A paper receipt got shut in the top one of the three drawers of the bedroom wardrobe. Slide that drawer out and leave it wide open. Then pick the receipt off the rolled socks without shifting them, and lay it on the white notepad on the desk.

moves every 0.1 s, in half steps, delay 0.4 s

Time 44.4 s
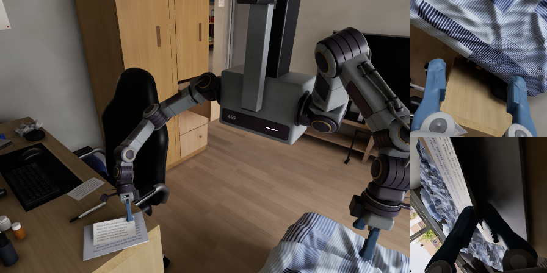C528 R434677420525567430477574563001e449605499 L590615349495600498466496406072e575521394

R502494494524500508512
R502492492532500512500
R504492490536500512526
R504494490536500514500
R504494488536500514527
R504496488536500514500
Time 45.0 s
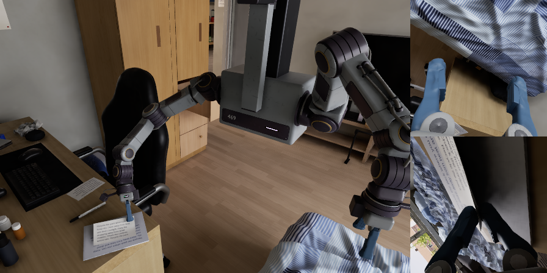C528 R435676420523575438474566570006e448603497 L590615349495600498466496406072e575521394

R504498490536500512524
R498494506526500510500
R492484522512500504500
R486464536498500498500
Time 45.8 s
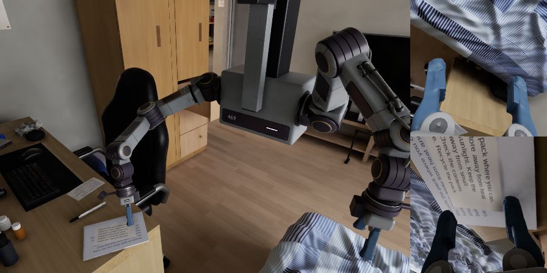C528 R435674419513592464469539587055e447598487 L590615349495600498466496406072e575521394

R486406538470500488500
R488424530476500490500
R492444522482500492500e504482546
R496468512488498494500
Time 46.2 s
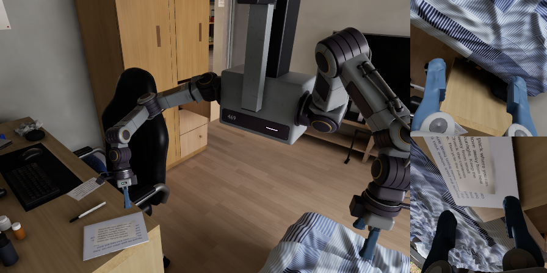C528 R432660427517586452470551581055e444593500 L590615349495600498466496406072e575521394

hold
hold
R500498500
hold
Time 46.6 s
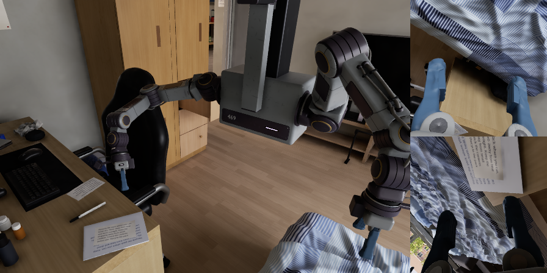C528 R430648432521578441473563573055e444587514 L590615349495600498466496406072e575521394

hold
R500500500
hold
hold
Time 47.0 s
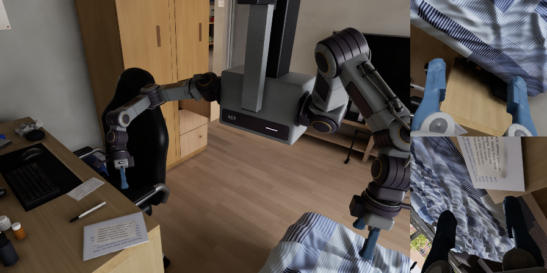C528 R430647432522577440473564572055e444587514 L590615349495600498466496406072e575521394

hold
hold
hold
hold
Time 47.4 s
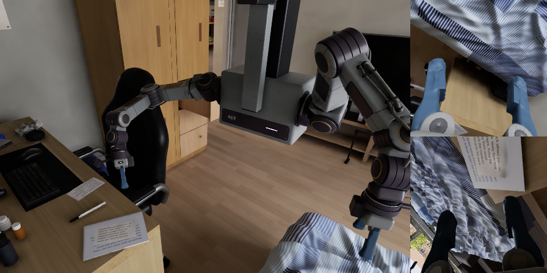C528 R430647432522577440473564572055e444587514 L590615349495600498466496406072e575521394

hold
hold
hold
hold
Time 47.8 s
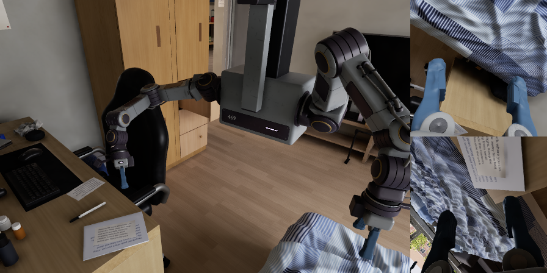C528 R430647432522577440473564572055e444587514 L590615349495600498466496406072e575521394

done
